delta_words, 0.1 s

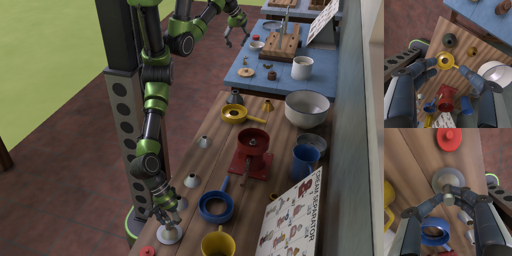R -116 963 708, 0 100 0, -80 0 60, 11, tips 0 -15 145, 12 12 146, -12 13 146. L 191 691 1530, 0 100 0, 100 0 1, 40, tips 0 29 146, 12 -28 146, -12 -28 146. Base. Camera 1041, -2 62 79, 100 3 0

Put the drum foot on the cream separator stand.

R right 10 up 27 near 2 tipaway 1 ccw 2 tipleft 1 close 11t500520491i500485494m500484493 L right 0 close 1t500500500i500500501m500500501 B500500500
